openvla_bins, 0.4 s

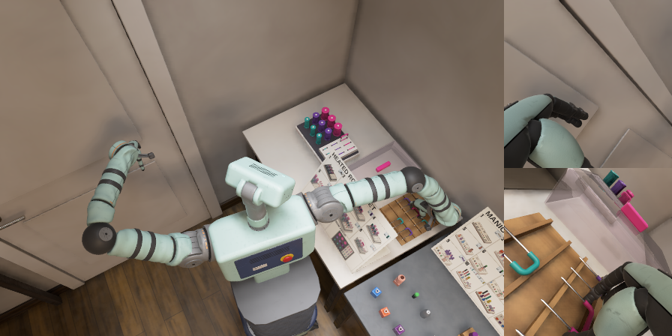R 703 188 1666, 7 47 88, -46 -77 44, 24, tips 13 14 104, 12 63 105, 5 37 55. L -418 -39 1448, 8 49 87, 32 81 -49, 81, tips 13 10 103, 18 -89 104, 3 -90 105. Base. Camera 1617, -8 -49 -87

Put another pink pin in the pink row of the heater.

130 126 126 132 135 123 28 128 128 128 128 128 128 128 128 128 128 128 128 128 128 128 255 128 128 128 128 128 128 128 128 128 128 128 128
